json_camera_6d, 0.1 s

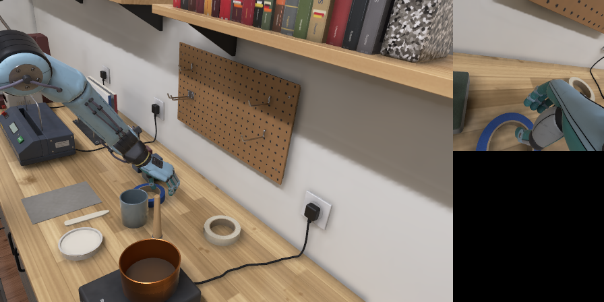R -219 120 1170, -11 77 63, 99 5 11, 40, tips 15 20 124, 21 75 126, 4 75 125, -12 76 122, -28 78 109. Camera 712, 9 -89 -46
{"arm": {"position": [-0.219, 0.120, 1.170], "rotation": [-0.057, -0.639, 0.767, 0.992, 0.048, 0.113], "gripper": 0.040, "thumb": [0.015, 0.020, 0.124], "index": [0.021, 0.075, 0.126], "middle": [0.004, 0.075, 0.125], "ring": [-0.012, 0.076, 0.122], "little": [-0.028, 0.078, 0.109]}}

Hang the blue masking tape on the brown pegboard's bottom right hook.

{"arm": {"position": [-0.219, 0.123, 1.171], "rotation": [-0.057, -0.639, 0.767, 0.992, 0.047, 0.113], "gripper": 0.042, "thumb": [0.015, 0.018, 0.124], "index": [0.021, 0.075, 0.126], "middle": [0.004, 0.075, 0.125], "ring": [-0.012, 0.077, 0.122], "little": [-0.027, 0.078, 0.109]}}
